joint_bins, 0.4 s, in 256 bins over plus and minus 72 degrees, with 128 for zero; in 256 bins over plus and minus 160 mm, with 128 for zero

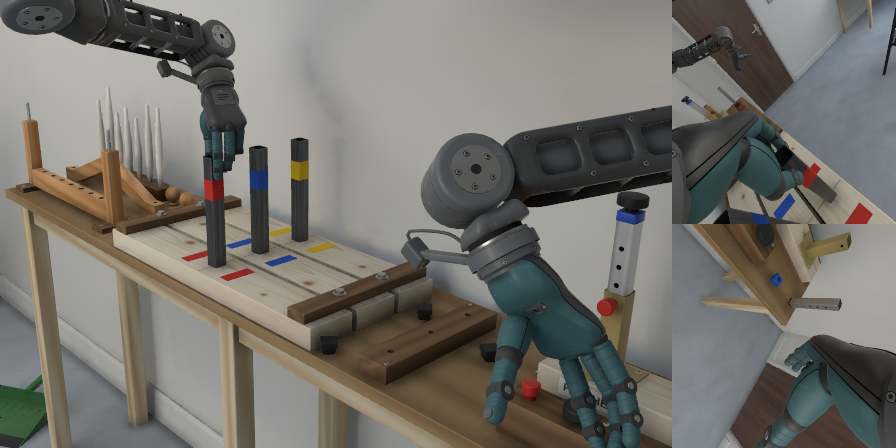R joints 0 44 -121 121 13 -104 154, -233 -246 197, -76 -11 -64, 45 -79 -41, 96, tips 15 -12 123, 21 106 124, 4 106 125, -13 107 122. L joints 25 52 -47 86 88 -94 -119, 380 320 215, -1 1 -100, 77 64 0, 10, tips 26 -32 123, 24 -66 126, 5 -46 120, -11 -43 56. Torso joints 611. Base. Camera -816 -217 565, 91 25 -33, 27 -96 1

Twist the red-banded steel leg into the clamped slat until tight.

128 128 128 128 128 128 128 255 128 128 128 128 128 128 128 128 128 128 128 128 128 128 127 128 127 127 126 0 127 128 128 128 128 128 128 127 129 128 128 128 128 128 128 128
